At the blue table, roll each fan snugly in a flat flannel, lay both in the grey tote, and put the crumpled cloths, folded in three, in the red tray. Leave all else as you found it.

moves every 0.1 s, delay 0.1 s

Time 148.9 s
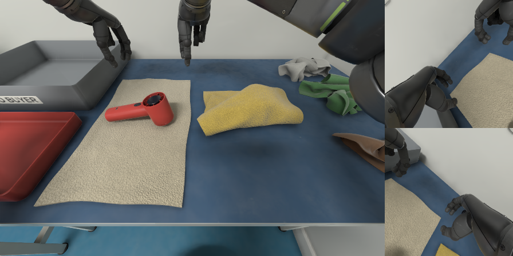C548 R496541356499600499489501599036t515522624i524572625m506572625r490540566l478539560e557511278 L448542355502600499474499404036t515479625i524428625m506428626r490460566l479461560e403517267 E500520

R494521503 L495520506
R498520501 L499519502
R500519500 L500519500
R500519499 L500519499
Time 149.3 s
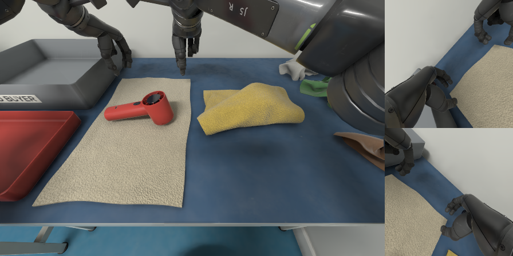C548 R493549357500600500489500599036t515522624i524572625m506572625r490540566l478539560e554515279 L445549357501600500473500404036t515479625i524428625m506428626r490460566l479461560e401520267 E500520

R501519499 L500519499
R500516499 L500515499
R501511499 L501511499
L501505499
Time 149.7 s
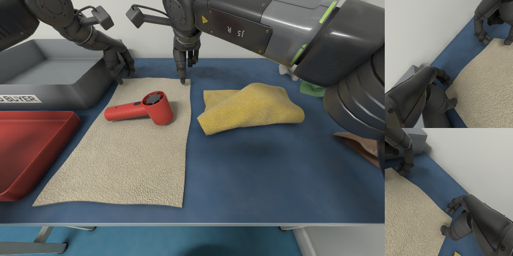C548 R493556358500600500489500599036t515522624i524572625m506572625r490540566l478539560e556518281 L445557357500600500473500404036t515479625i524428625m506428626r490460566l479461560e399524267 E500520

hold
hold
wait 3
R502499498 L502498499
R503499498
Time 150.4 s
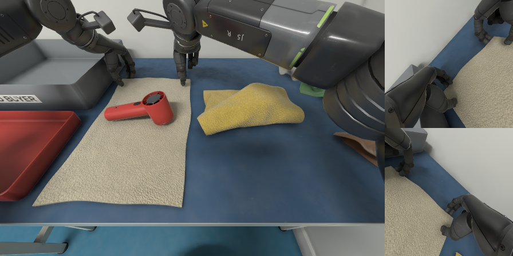C548 R493557358500600500489500599036t515522624i524572625m506572625r490540566l478539560e556519281 L445558358501600500473500404036t515479625i524428625m506428626r490460566l479461560e399525267 E500520

hold
hold
hold
L501499498
R501501497 L502501496
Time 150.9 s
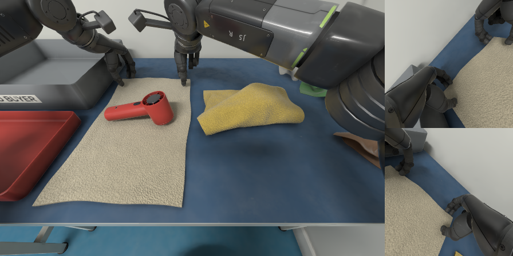C548 R493557357500600500489500599036t515522624i524572625m506572625r490540566l478539560e557518281 L445558358501600500473500404036t515479625i524428625m506428626r490460566l479461560e399525267 E500520

R501503495 L501503495
R501504496 L501504496
R500504497 L500503498
R501503499 L501503498
